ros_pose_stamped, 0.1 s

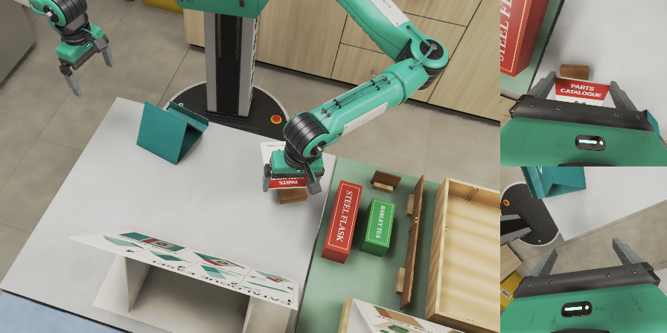R 451 -249 171, 3 9 -100, 94 -35 0, 110. L 620 274 80, -2 -5 -100, 26 -97 4, 104. Base. Camera 1236 230 1053, -56 -5 -83, -16 99 5
right_pose: {position: {x: 0.4513, y: -0.2492, z: 0.1711}, orientation: {x: -0.821, y: -0.570, z: -0.038, w: 0.028}}
right_gripper: {position: 0.1098}
left_pose: {position: {x: 0.6199, y: 0.2743, z: 0.0803}, orientation: {x: 0.991, y: 0.129, z: -0.011, w: 0.023}}
left_gripper: {position: 0.1041}
base: {forward: 0.0000, left: 0.0000, turn_left: 0.000}

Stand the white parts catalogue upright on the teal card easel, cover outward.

right_pose: {position: {x: 0.4509, y: -0.2495, z: 0.1709}, orientation: {x: -0.821, y: -0.569, z: -0.039, w: 0.028}}
left_pose: {position: {x: 0.5983, y: 0.2282, z: 0.0951}, orientation: {x: 0.997, y: 0.043, z: 0.054, w: 0.037}}
left_gripper: {position: 0.0926}
